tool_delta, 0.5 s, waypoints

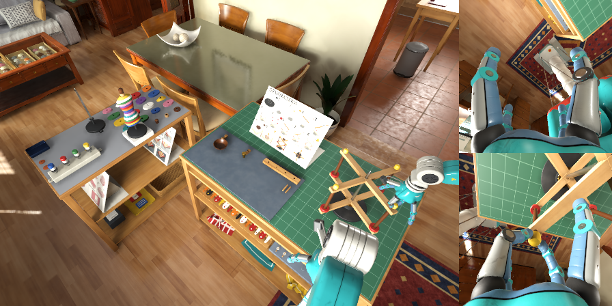R 602 863 482, -2 100 1, 95 2 32, 15, tips 0 -15 123, 76 0 122, 0 14 123, -75 0 122. L 188 641 162, 0 100 0, 67 0 74, 126, tips 0 73 123, 73 0 123, 0 -73 123, -73 0 123. Base. Camera 1133, -2 76 65, 100 2 0

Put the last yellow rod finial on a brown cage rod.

R500500507500500500485t500510495i500500500m500488493r500500500 L500500500r500500500 B500500500
